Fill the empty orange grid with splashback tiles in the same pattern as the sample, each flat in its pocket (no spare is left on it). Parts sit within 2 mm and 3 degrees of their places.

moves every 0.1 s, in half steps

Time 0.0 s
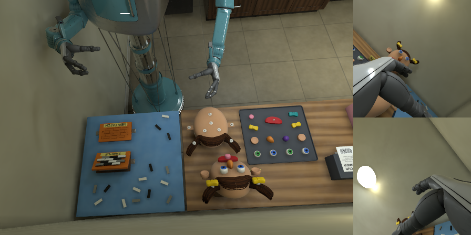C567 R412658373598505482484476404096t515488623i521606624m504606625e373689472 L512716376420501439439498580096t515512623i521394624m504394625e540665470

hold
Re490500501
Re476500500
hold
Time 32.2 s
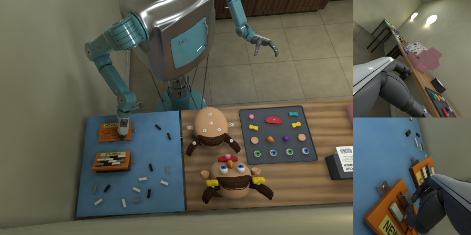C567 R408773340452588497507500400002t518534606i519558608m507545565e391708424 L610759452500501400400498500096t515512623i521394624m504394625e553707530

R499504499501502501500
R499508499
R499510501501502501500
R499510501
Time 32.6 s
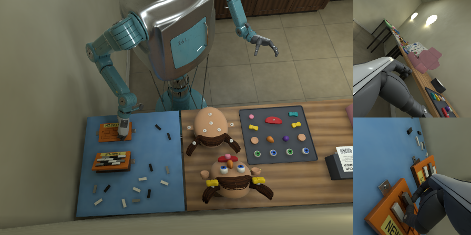C567 R408774340451587498505501400002t518534606i519558608m507545565e391708424 L610759451500501400400498500096t515512623i521394624m504394625e553707530

R500508500
R503506500
R503504500
R503502500
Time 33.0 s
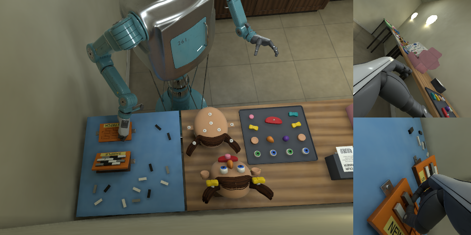C567 R408775340451587498505501400002t518534606i519558608m507545565e392709424 L610759452500500400400498500096t515512623i521394624m504394625e553707530

hold
R500502500501500499500t500502499i500498499
Rt500501500i500499500
R500502500t500499500i500501500
Ri500502500
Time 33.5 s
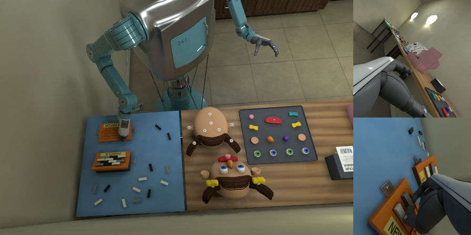C567 R408775340452587499505502400003t518534607i518558607m507545565e392709423 L610759452500500400400498500096t515512623i521394624m504394625e553707530

Rt500498500i500503500
Rt500497500i500503500
Rt501495501i500503500
Rt501495501
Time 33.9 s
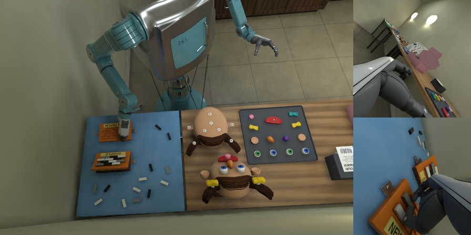C567 R408775340452587499505502400007t517531606i518562608m507545565e392709423 L610759452500500400400498500096t515512623i521394624m504394625e553707530

hold
R499496501t501497501
R501488501500498500500t501497501
R510486496499492499500
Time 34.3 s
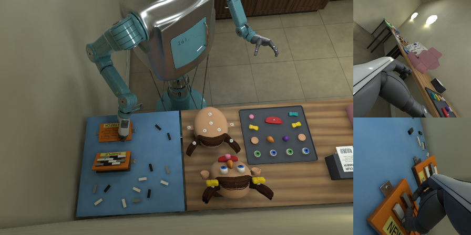C567 R408774340452588499506502400011t518528607i518563608m507545565e391709423 L610759451500500400400498500096t515512623i521394624m504394625e553707530

R523486487499486499500t500501500i500501500m500499504
R534488478500482500500t499503499i499501500m500500506
R543486473501480499500m500500506
R546484467501478499500m500500505
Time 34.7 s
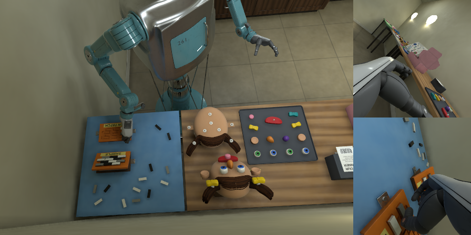C567 R415771336453588493518502402009t517529606i518564608m507544570e390709419 L610759452500500400400498500096t515512623i521394624m504394625e553707530

R546486464501476499500e487500453
R543486461500476500500e486498448
R539488460499476499500m500500501
R539488460500478497500
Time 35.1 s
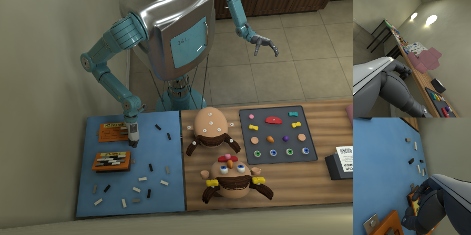C567 R424769328455588485534502406009t517530606i518564608m507544573e387709409 L610759451500500400400498500096t515512623i521394624m504394625e553707530

R538488458501478499500
R537490454501476499500
R535492452501476499500
R534492454500476497500
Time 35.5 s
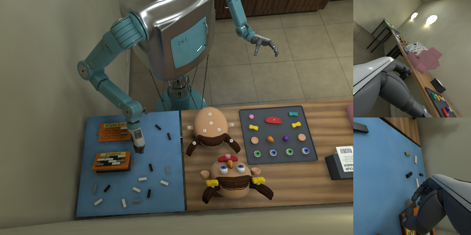C567 R432766318459589479550502413008t517530606i518564608m507544574e386709397 L610759451500500400400498500096t515512623i521394624m504394625e553707530

R531492454500478497500
R530494449501478499500
R528496448501476499500
R526496448500476497500
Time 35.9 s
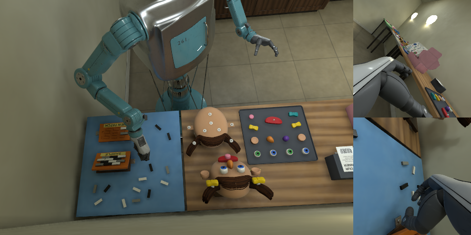C567 R438765308464589473564503423008t517530606i518564608m507544574e386706385 L610759451500500400400498500096t515512623i521394624m504394625e553707530

R526496448500478497500
R524500449501478499500
R521502446501476499500
R520502444501476499500
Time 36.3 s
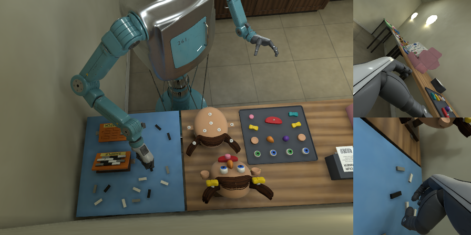C567 R444765297469590468576502435008t517530606i518564608m507544574e387701372 L610759452500500400400498500096t515512623i521394624m504394625e553707530

R519502446500476497500
R516504446500476497500
R514508444501476499500
R512510444501478499500
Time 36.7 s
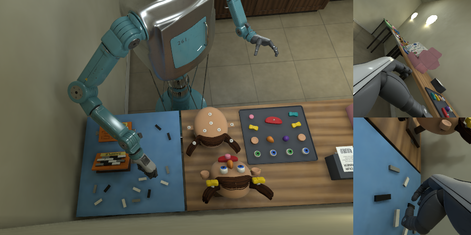C567 R448766285476590464586502449008t517530606i518564608m507544574e390695360 L610759452500500400400498500096t515512623i521394624m504394625e553707530

R509510444500478497500
R506512444500476497500
R503514444500476500500
R499516445500478500500
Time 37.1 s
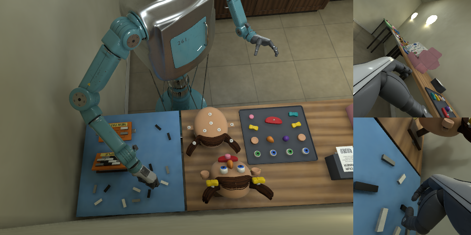C567 R449769273483590461593501463008t517530606i518564608m507544574e396691349 L610759452500500400400498500096t515512623i521394624m504394625e553707530

R499518445501478499500
R498518450501476499500
R500518457500476497500
R496516469499480499500
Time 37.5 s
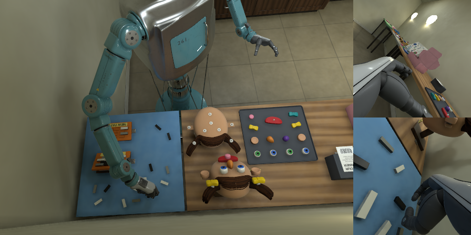C567 R449772262491591459598500479008t517530606i518564608m507544574e409697345 L610759451500501400400498500096t515512623i521394624m504394625e553707530

R498512480500484500500
R499506490500490500500
hold
hold
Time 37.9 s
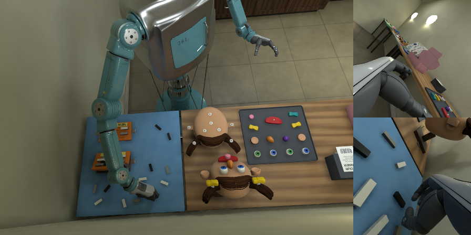C567 R449774259495591459599500487008t517530606i518564608m507544574e416699342 L610759451500501400400498500096t515512623i521394624m504394625e553707530

hold
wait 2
R497500500
hold
hold
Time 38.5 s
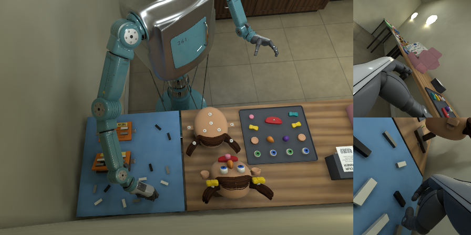C567 R449774259494591458599500486008t517530606i518564608m507544574e416699342 L610759452500500400400498500096t515512623i521394624m504394625e553707530

hold
R500510503500498500500
R501522507500496500500
R501524507500496500500
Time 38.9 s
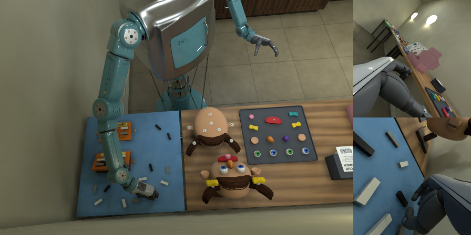C567 R449776260495591458599500488008t517530606i518564608m507544574e417700343 L610759452500500400400498500096t515512623i521394624m504394625e553707530

R500520506
R500514503
R501510501
hold
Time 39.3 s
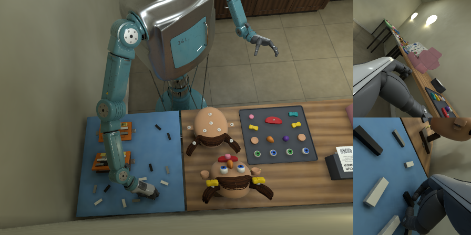C567 R449779261495591458599500489008t517530606i518564607m507544574e420702342 L610759452500500400400498500096t515512623i521394624m504394625e553707530

R500504500
Rt500502500i500498500
R500502500t500505501i500496501
Rt500504500
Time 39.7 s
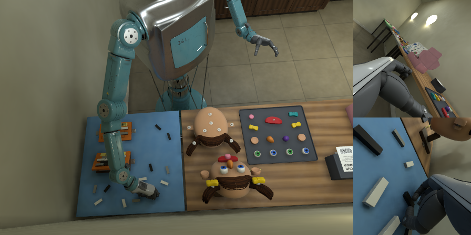C567 R449779260496591458599500489006t517532606i518562607m507544574e420702342 L610759452500500400400498500096t515512623i521394624m504394625e553707530

Rt500503500i500496501
Ri500495500
Rt500498500i500499500
Rt501500499i501498499
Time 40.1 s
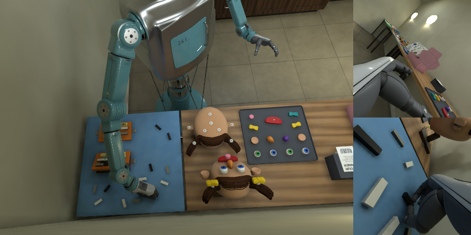C567 R449779260496591458599500489002t517534607i518559608m507544574e420702342 L610759452500500400400498500096t515512623i521394624m504394625e553707530

Rt501504497i501496497m500500497
Rt501506496i501495497
R500496500m500500497
R499488501499502501500t500504499i500496499m500500497
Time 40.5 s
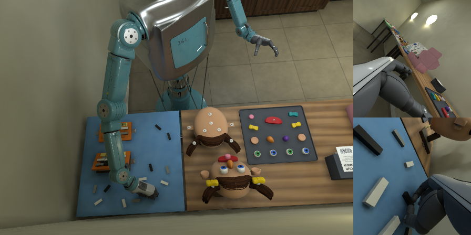C567 R449779261495591458599500489002t518534605i519558607m507544571e420702342 L610759451500500400400498500096t515512623i521394624m504394625e553707530

R498480515499510501500t500503499m500500497
R499478535499520501500t500502500i500497500m500500497e409472528
R503478548500522500500t500502499m500500497e411456521
R503480551501520499500t500503499i500497499m500500497e430448512
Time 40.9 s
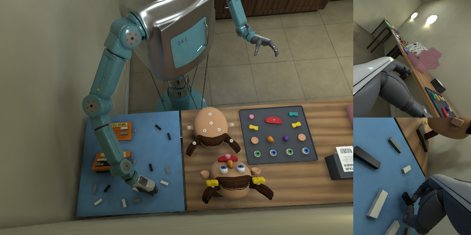C567 R448775266489590458597501477002t518534606i518558608m507544567e405696347 L610759452500500400400498500096t515512623i521394624m504394625e553707530

R502480547501518499500i501496498m500500497e446452508
R502482547501518499500t501505498i501496497m500501498e455464513
R500482554501520499500i501495497m500501498e459486529
R496482555500522497500t501506497e459504544
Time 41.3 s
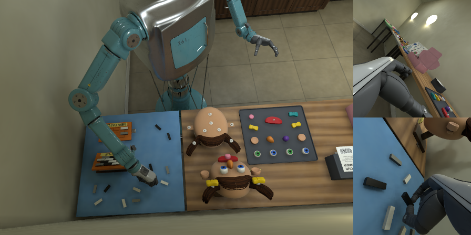C567 R448771277484591461594501465002t518534606i519558608m507545564e394689350 L610759452500501400400498500096t515512623i521394624m504394625e553707530

R490480552499524499500
R485482562500526500500t500505498i501496498
R477480577499532501500t500502499i501498499
R470480586499536501500t500503498i501497498
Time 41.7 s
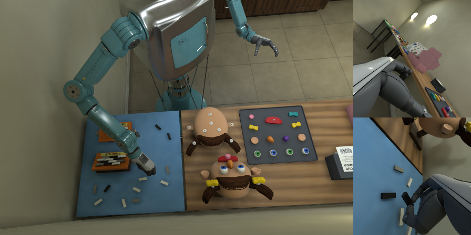C567 R445767291478591464585501448002t518534606i519558608m507545563e386693363 L610759451500501400400498500096t515512623i521394624m504394625e553707530

R461480589499538501500t500504498
R457486587499538501500i500496498
R453490585499538501500t500505498i500495498
R450496585500538503500t500506497i501494497
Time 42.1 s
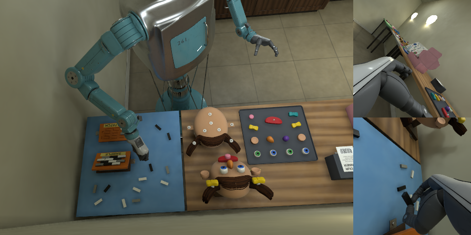C567 R436764309468590470568500427002t518534606i518558608m507545563e381699385 L610759451500500400400498500096t515512623i521394624m504394625e553707530

R447500582500538503500
R445504579501538501500t500507497i501493497
R440510577501538501500
R435514571499538501500t501507497
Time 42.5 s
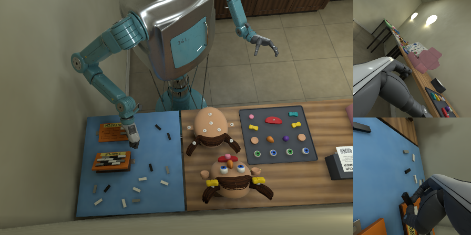C567 R424764326461590481546501411002t517534606i518558608m507545563e381702407 L610759452500501400400498500096t515512623i521394624m504394625e553707530

R431518567499536501500
R433524560500536503500t501505498i501495497
R438526550500536503500t500503499i500497498
R444526539500534500500i501497498m500500501
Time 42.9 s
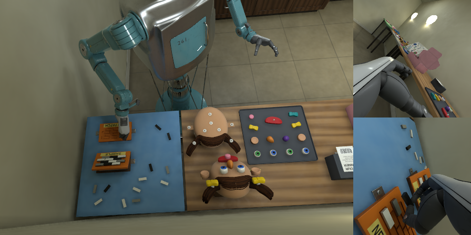C567 R410768339456589491521500402002t518534606i518557608m507545563e387703425 L610759452500500400400498500096t515512623i521394624m504394625e553707530

R450524528500528500500
R467518517500518500500m500500502
R485512508
R499506501
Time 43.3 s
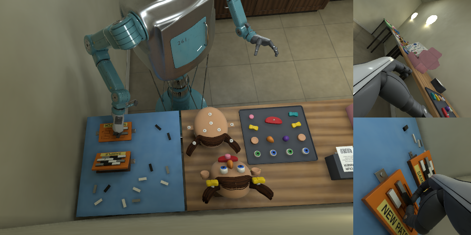C567 R402772344456590497507500400002t518534606i519558608m507545565e390703430 L610759452500500400400498500096t515512623i521394624m504394625e553707530

R501502499
hold
hold
R500504500501500501500
R500508500
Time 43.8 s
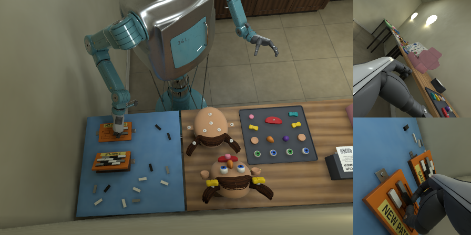C567 R402773344455589498507501400002t518534606i519558608m507545565e390704430 L610759452500500400400498500096t515512623i521394624m504394625e553707530

R500510500
R500510500e497502494
R500508500
R500504500
